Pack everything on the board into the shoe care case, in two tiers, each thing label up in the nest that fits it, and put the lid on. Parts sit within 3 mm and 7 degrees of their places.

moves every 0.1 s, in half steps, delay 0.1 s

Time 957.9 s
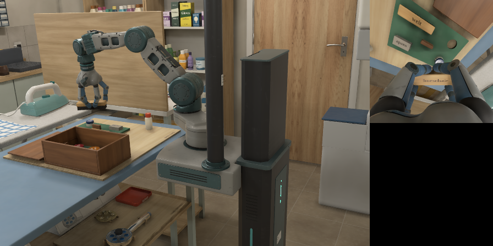C518 R394615679500599514428490568059t500487658i519500657m500566658r435500657e456542639

R510490450500460500500
R508492448500460500500e535486485
R508494448498460500500
R510496450498462500500
R508496450498462500500
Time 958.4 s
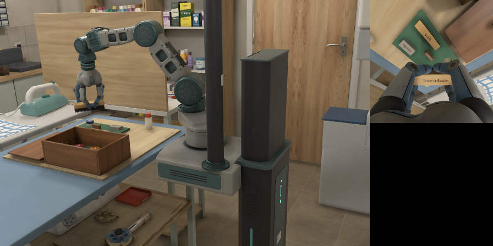C518 R396612666495599513408490538059t500487658i519500657m500566658r435500657e466537634

R508496448500460500500
R508498448500460500500
R508498450500460500500
R508498450498460500500
R508498450498462500500
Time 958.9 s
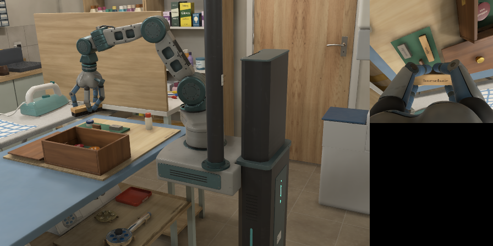C518 R398612653490599511401490503059t500487658i519500657m500566658r435500657e473533630

R508498450498462500500
R508498450500460500500
R510498450500460500500
R510498450500462500500
R508498450498462500500
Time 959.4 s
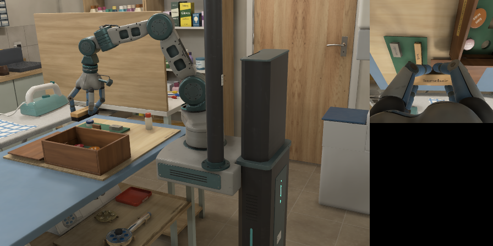C518 R400612639487599506406490467059t500487658i519500657m500566658r435500657e478531627

R508500448498460500500
R508498448500460500500
R508498450500460500500
R506498450498460500500
R508498450498462500500
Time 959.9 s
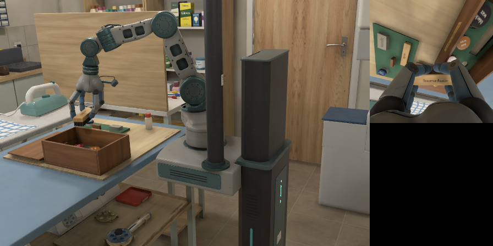C518 R402611626485599501424490436059t500487658i519500657m500566658r435500657e481529625

R508498450500462500500
R508498448500460500500
R508500450500460500500
R508500450500460500500
R508500450498462500500
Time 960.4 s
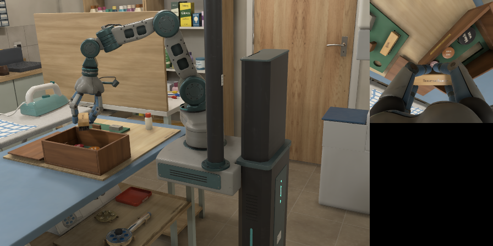C518 R404611612486599496452489413059t500487658i519500657m500566658r435500657e483528623

R506504450498462500500
R508506450500460500500
R508510448500460500500
R508514450500462500500
R508520450500462500500e484510489
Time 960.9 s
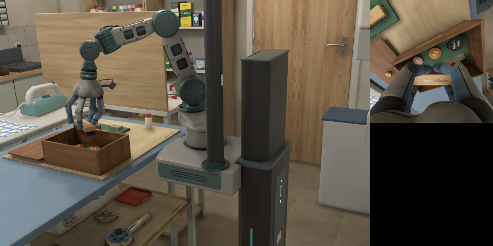C518 R406612599488599491486489402059t500487658i519500657m500566658r435500657e481528620

R506526450498460500500e485512487
R508536454498462500500
R506544458500468500500
R505556466500476500500
R505560478500482500500
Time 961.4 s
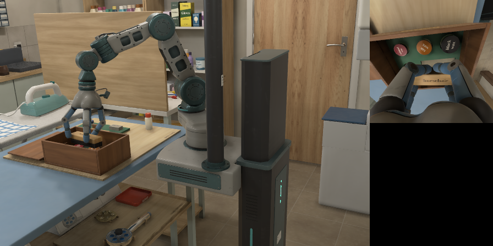C518 R408621586492599487520489403059t500487658i519500657m500566658r435500657e477531617

R502554490
R500542496
R500522500
hold
hold
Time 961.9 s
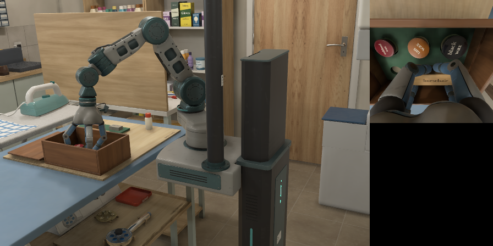C518 R409633583494599487528489405059t500487658i519500657m500566658r435500657e471533614

R500500500500498500500
R500500500
hold
hold
R500504498
R500510494498502500500
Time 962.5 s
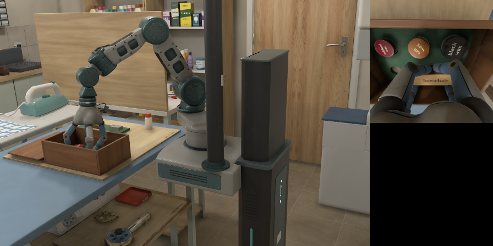C518 R409633583494599487529489405059t500487658i519500657m500566658r435500657e471533614

R500512494
R502512498
R500510500
R500510502
hold
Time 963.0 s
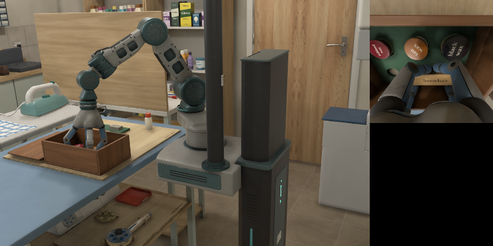C518 R409636582494599486528488405059t500487658i519500657m500566658r435500657e470534613

R500502500
hold
hold
Rt500496500i503500500m500503500r495500500
Rm500505500r493500500
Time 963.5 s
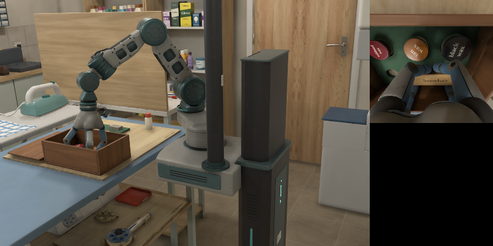C518 R409637582494599486528488405059t500487658i519500657m500566658r435500657e470534613

Rt500496500m500506500r492500500
Rt500496499i503500500m500504500r494500499
Rt500496499i504500500m500499500r496500499
Rt500496500i504500500m500497500
Rr499500500
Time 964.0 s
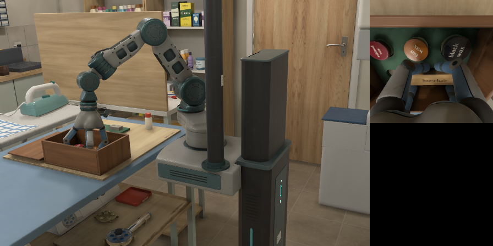C518 R409637582494599486528488405070t500481657i524500657m500570658r430500657e470534613

Ri502500500m500498500
R500500500r501500500
Rr501500501
Rr502500501
hold
R500496500r501500500
R500478502r500500499
R502456504
R507434512502500502500m500501500r498500500
